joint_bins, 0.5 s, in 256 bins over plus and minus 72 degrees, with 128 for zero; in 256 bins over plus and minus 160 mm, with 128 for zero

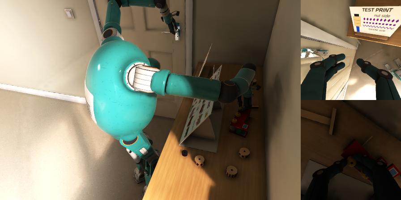R joints 73 57 -68 74 -98 81 -43, 545 -310 77, -1 -4 -100, -24 -97 4, 14, tips 0 -16 145, 12 14 146, -12 17 147. L joints 126 90 -106 114 -88 70 -78, 496 332 341, 42 8 -90, -53 -79 -32, 27, tips 0 22 146, 12 -22 146, -12 -22 146. Torso joints 476. Base. Camera -230 -944 907, 27 73 -62, 90 -43 -11

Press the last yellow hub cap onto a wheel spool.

127 127 127 126 127 126 127 0 128 137 122 128 120 124 128 120 124 128 128 128 128 128 128 128 55 128 128 128 128 128 128 128 128 128 128 128 128 128
